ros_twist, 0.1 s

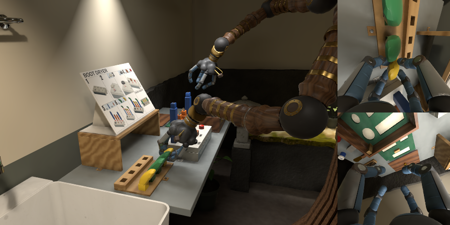R 680 -458 268, 51 -18 -84, 85 21 48, 70, tips 0 -45 178, 45 0 179, 0 45 179, -45 0 179. L 714 156 69, 57 -5 -82, 64 65 41, 32, tips 0 26 179, 26 -1 178, 0 -25 179, -27 1 178. Base. Camera 416 1149 555, 27 -92 -28, -96 -27 -3

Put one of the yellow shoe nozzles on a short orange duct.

right_twist: {linear: {x: 0.000, y: 0.000, z: 0.000}, angular: {x: 0.00, y: 0.00, z: 0.00}}
right_gripper: {position: 0.070}
right_thumb: {thumb_x: 0.000, thumb_y: 0.000, thumb_z: 0.000}
right_index: {index_x: 0.000, index_y: 0.000, index_z: 0.000}
right_middle: {middle_x: 0.000, middle_y: 0.000, middle_z: 0.000}
right_ring: {ring_x: 0.000, ring_y: 0.000, ring_z: 0.000}
left_twist: {linear: {x: 0.001, y: 0.000, z: 0.089}, angular: {x: 0.00, y: 0.00, z: 0.00}}
left_gripper: {position: 0.018}
left_thumb: {thumb_x: 0.000, thumb_y: 0.000, thumb_z: 0.000}
left_index: {index_x: 0.000, index_y: 0.000, index_z: 0.000}
left_middle: {middle_x: 0.000, middle_y: 0.000, middle_z: 0.000}
left_ring: {ring_x: 0.000, ring_y: 0.000, ring_z: 0.000}
cmd_vel: {linear: {x: 0.000, y: 0.000}, angular: {z: 0.00}}
